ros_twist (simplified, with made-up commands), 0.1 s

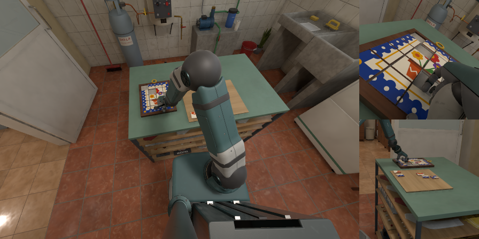R 516 290 17, -5 18 -98, 96 28 0, 28, tips 17 19 108, 16 79 109, 6 45 63. Base. Camera 7 172 723, 50 -1 -87, -2 -100 0

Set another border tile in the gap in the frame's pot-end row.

twist: {linear: {x: 0.000, y: 0.000, z: 0.000}, angular: {x: 0.00, y: 0.00, z: 0.00}}
gripper: {position: 0.013}
thumb: {thumb_x: -0.010, thumb_y: -0.040, thumb_z: 0.020}
index: {index_x: -0.010, index_y: 0.030, index_z: 0.030}
middle: {middle_x: 0.000, middle_y: 0.000, middle_z: 0.000}
cmd_vel: {linear: {x: 0.000, y: 0.000}, angular: {z: 0.00}}
